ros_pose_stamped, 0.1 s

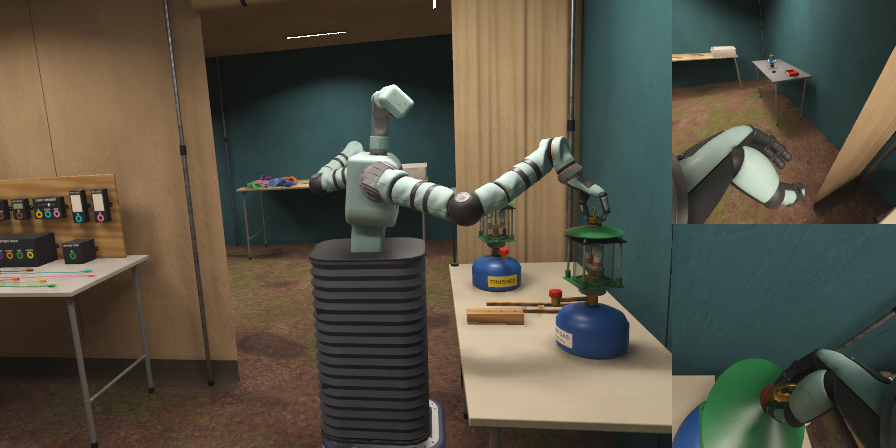R 621 -372 358, 7 9 -99, 71 -70 -1, 18, tips 13 25 104, 18 55 105, 3 56 105. L -2 623 387, 65 -19 -74, -7 -98 19, 30, tips 13 -18 104, 18 -61 105, 3 -60 105. Base. Camera 198 -1804 638, -18 97 -18, 98 17 -7
right_pose: {position: {x: 0.6206, y: -0.3719, z: 0.3585}, orientation: {x: -0.921, y: -0.385, z: -0.050, w: 0.028}}
right_gripper: {position: 0.0179}
right_thumb: {thumb_x: 0.0134, thumb_y: 0.0249, thumb_z: 0.1043}
right_index: {index_x: 0.0178, index_y: 0.0551, index_z: 0.1050}
right_middle: {middle_x: 0.0031, middle_y: 0.0556, middle_z: 0.1047}
left_pose: {position: {x: -0.0024, y: 0.6226, z: 0.3867}, orientation: {x: 0.932, y: -0.002, z: 0.346, w: 0.103}}
left_gripper: {position: 0.0301}
left_thumb: {thumb_x: 0.0128, thumb_y: -0.0179, thumb_z: 0.1043}
left_index: {index_x: 0.0178, index_y: -0.0607, index_z: 0.1052}
left_middle: {middle_x: 0.0034, middle_y: -0.0605, middle_z: 0.1054}
base: {forward: 0.0000, left: 0.0000, turn_left: 0.000}

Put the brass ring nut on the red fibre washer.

right_pose: {position: {x: 0.6209, y: -0.3734, z: 0.3561}, orientation: {x: -0.977, y: -0.207, z: -0.050, w: 0.015}}
right_gripper: {position: 0.0031}
right_thumb: {thumb_x: 0.0142, thumb_y: 0.0438, thumb_z: 0.0980}
right_index: {index_x: 0.0175, index_y: 0.0421, index_z: 0.1006}
right_middle: {middle_x: 0.0039, middle_y: 0.0479, middle_z: 0.1026}
left_pose: {position: {x: -0.0021, y: 0.6219, z: 0.3872}, orientation: {x: 0.933, y: -0.002, z: 0.346, w: 0.103}}
left_gripper: {position: 0.0302}
left_thumb: {thumb_x: 0.0129, thumb_y: -0.0177, thumb_z: 0.1043}
left_index: {index_x: 0.0177, index_y: -0.0602, index_z: 0.1052}
left_middle: {middle_x: 0.0035, middle_y: -0.0610, middle_z: 0.1054}
base: {forward: -0.0001, left: 0.0000, turn_left: 0.000}
